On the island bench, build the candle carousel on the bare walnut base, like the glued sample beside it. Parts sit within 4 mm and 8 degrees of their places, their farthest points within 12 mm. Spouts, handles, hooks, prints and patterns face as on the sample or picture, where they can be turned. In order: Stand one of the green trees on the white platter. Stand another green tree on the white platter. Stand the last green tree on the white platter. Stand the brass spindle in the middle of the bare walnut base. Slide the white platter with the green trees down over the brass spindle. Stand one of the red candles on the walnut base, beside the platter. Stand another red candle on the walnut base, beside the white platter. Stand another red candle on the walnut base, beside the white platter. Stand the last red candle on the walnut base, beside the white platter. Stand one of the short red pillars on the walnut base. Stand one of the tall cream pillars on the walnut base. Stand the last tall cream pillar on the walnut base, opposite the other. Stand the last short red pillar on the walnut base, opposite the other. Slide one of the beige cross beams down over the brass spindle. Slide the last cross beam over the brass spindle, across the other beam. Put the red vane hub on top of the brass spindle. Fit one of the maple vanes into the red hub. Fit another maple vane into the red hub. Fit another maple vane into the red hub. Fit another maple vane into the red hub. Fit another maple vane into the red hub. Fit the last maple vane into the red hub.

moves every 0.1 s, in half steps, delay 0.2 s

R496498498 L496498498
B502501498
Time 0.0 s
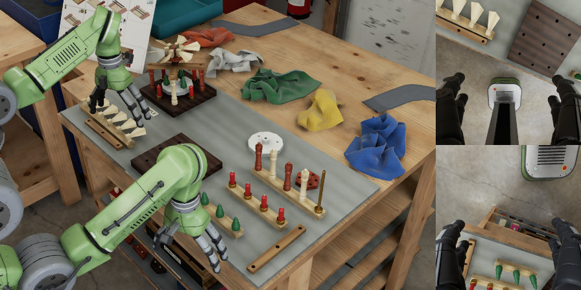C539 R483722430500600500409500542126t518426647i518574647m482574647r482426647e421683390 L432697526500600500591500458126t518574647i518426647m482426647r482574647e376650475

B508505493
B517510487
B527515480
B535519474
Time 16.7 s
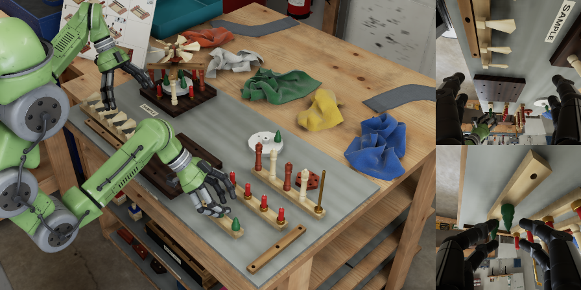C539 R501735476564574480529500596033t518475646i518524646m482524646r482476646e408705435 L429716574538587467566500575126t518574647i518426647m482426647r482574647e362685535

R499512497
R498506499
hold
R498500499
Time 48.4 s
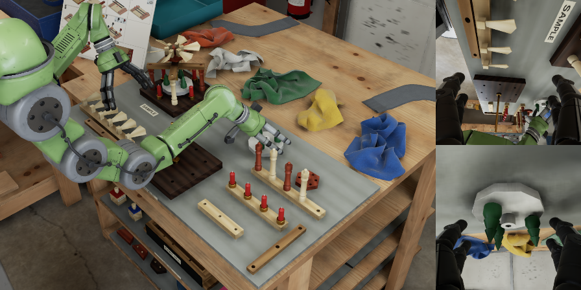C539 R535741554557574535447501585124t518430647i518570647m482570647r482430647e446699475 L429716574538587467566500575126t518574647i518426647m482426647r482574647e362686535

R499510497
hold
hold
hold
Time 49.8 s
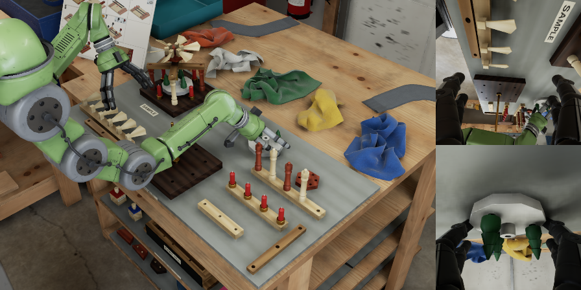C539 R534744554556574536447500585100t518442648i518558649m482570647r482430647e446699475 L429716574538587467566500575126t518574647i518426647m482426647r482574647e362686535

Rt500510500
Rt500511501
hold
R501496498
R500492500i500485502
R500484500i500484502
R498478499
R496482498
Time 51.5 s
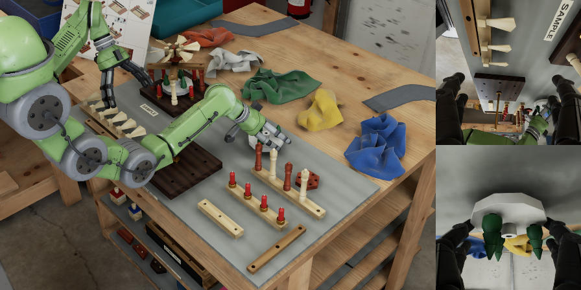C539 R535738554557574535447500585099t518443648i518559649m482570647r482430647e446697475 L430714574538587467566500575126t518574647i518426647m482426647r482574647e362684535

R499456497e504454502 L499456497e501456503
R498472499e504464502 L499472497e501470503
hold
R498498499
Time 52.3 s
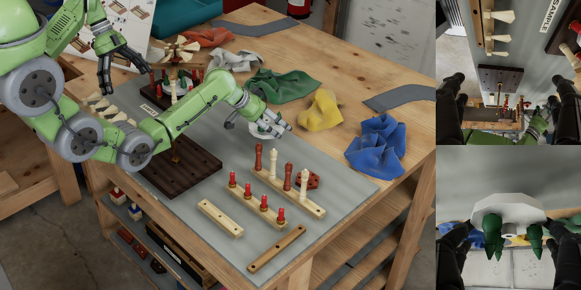C539 R535727554557574535447501585099t518443648i518559649m482570647r482430647e446685475 L429703574538587467566500575126t518574647i518426647m482426647r482574647e362672535

R487436494502512501500 L503538497
R468412488500522500500 L503550497
R445408480500530500500 L501548498
R421416472500536500500 L496542498
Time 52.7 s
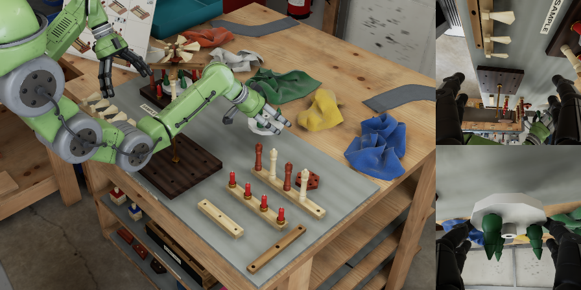C539 R534721553558574534450500587099t518443648i518559649m482570647r482430647e445684476 L430706574537587467566500575126t518574647i518426647m482426647r482574647e362674535

R404428464500538500500 L496532498
R392444461500538500500 L496518498
R389458460499538502500 L499506497
R386470456499538502500
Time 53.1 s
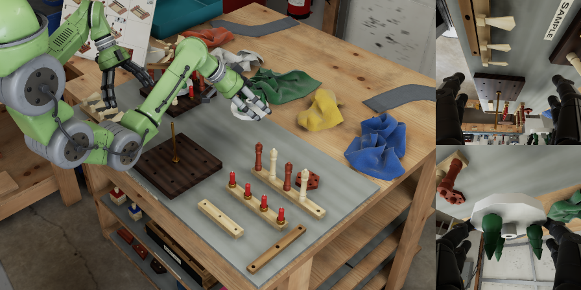C539 R519704548564574520471500596099t518443648i518559649m482570647r482430647e438685476 L430716574537587467566500575126t518574647i518426647m482426647r482574647e361678534

R384478456499538502500
R386484456498538499500
R388488457498538499500
R399496462499538502500
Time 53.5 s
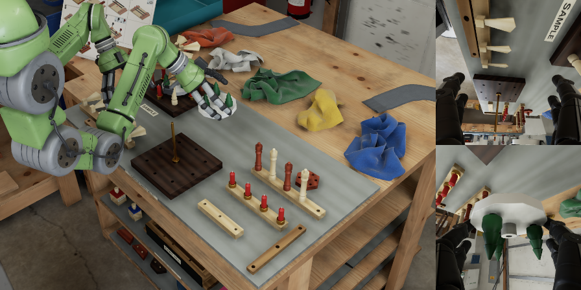C539 R493697538567574501500499600099t518443648i518559649m482570647r482430647e425686473 L430717574538587467566500575126t518574647i518426647m482426647r482574647e361679534

R412500468499536502500
R431508474499528502500
R450516480499518502500
R471520487499510502500
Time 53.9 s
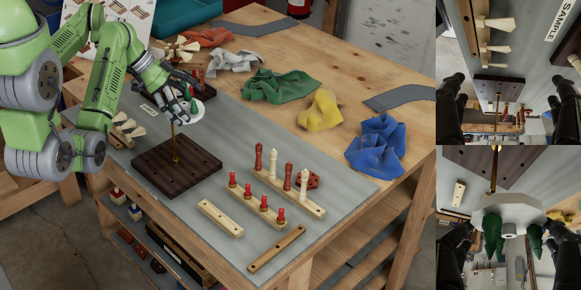C539 R475696531566574486522499598099t518443648i518559649m482570647r482430647e420684472 L430717574538587467566500575126t518574647i518426647m482426647r482574647e361679534

R488518493
R497512497
hold
hold
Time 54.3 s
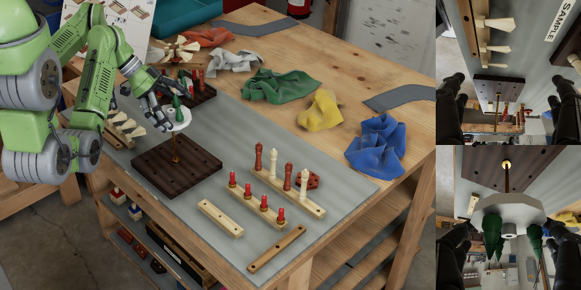C539 R468700528564574480530500595099t518443648i518559649m482570647r482430647e418684470 L430717574538587467566500575126t518574647i518426647m482426647r482574647e361679534

Re501482498
Re500484496 Le502502501
hold
hold
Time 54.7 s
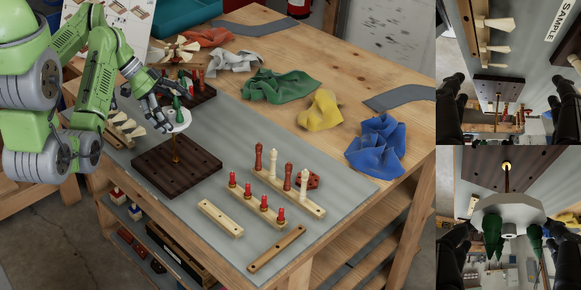C539 R469701528564575480530500595099t518443648i518559649m482570647r482430647e418682469 L430717574538587467566500575126t518574647i518426647m482426647r482574647e361679534

hold
R499500497
R500502496
R500504496
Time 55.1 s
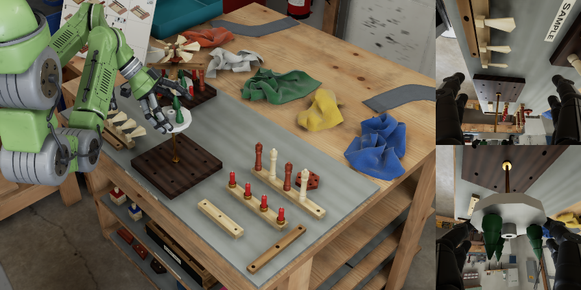C539 R469701528564575480530500595099t518443648i518559649m482570647r482430647e418682469 L430717574538587467566500575126t518574647i518426647m482426647r482574647e361679534

R500504496
R499506497
R499506497
R499506497
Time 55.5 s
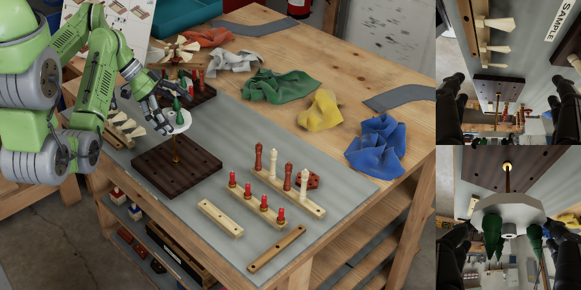C539 R469702528564575480530500595099t518443648i518559649m482570647r482430647e418683469 L430717574538587467566500575126t518574647i518426647m482426647r482574647e361679534

R499506497
hold
hold
hold
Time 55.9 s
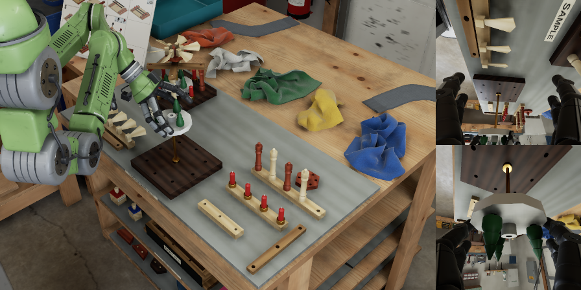C539 R469703528564575480530500595099t518443648i518559649m482570647r482430647e418683468 L430717574538587467566500575126t518574647i518426647m482426647r482574647e361679534

R499510497
R496524498
R498542499
R498554499
R499560497
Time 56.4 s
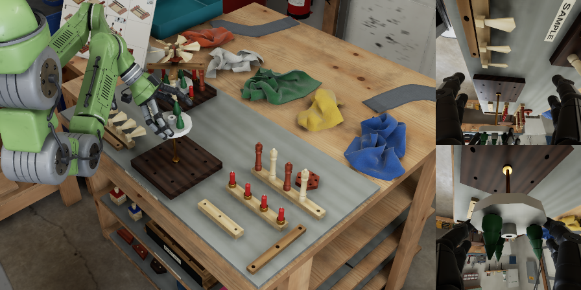C539 R468706528564575480530500595099t518443648i518559649m482570647r482430647e418685468 L430717574538587467566500575126t518574647i518426647m482426647r482574647e361679534

R499560497
R499560497
R499558497
R499550497
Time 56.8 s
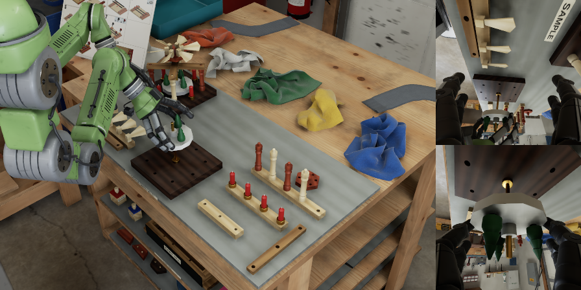C539 R468718528564574480530500595099t518443648i518559649m482570647r482430647e418690466 L430717574538587467566500575126t518574647i518426647m482426647r482574647e361679534

R499544497
R499536497
R499530497
R497522497
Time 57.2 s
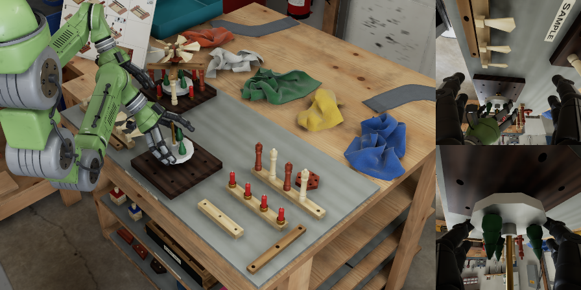C539 R469729528564574480530500595099t518443648i518559649m482570647r482430647e417693465 L430717574538587467566500575126t518574647i518426647m482426647r482574647e361679534

R499514497
R499508497
R499506497
hold
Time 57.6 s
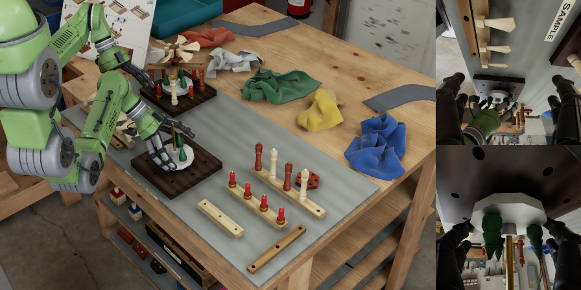C539 R468735528564575480530500595099t518443648i518559649m482570647r482430647e417694464 L430717574538587467566500575126t518574647i518426647m482426647r482574647e361679534

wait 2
Rt500505500i500492501
R499498497t501500500i500499500
Rt500499500i500501500m500501500r500499500
Rm500499500r500501500
Rm500498500r500502500
